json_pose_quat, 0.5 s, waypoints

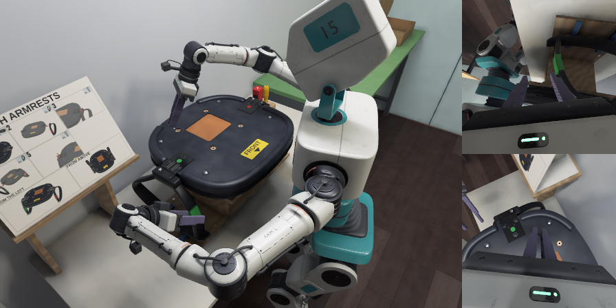R 591 3 396, 32 31 -90, 59 -80 -7, 10. L 420 263 242, -36 -66 -66, 93 -22 -28, 60. Base. Camera 86 816 1057, 25 -71 -66, -95 -31 -3
{"right": {"position": [0.591, 0.003, 0.396], "rotation": [0.102, -0.928, -0.297, -0.203], "gripper": 0.010}, "left": {"position": [0.420, 0.263, 0.242], "rotation": [0.141, 0.680, 0.607, -0.388], "gripper": 0.060}, "base": [0.000, 0.000, 0.000]}

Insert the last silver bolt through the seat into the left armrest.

{"right": {"position": [0.545, 0.137, 0.357], "rotation": [0.085, -0.887, -0.419, -0.177], "gripper": 0.000}, "left": {"position": [0.419, 0.263, 0.242], "rotation": [0.141, 0.679, 0.607, -0.388]}}
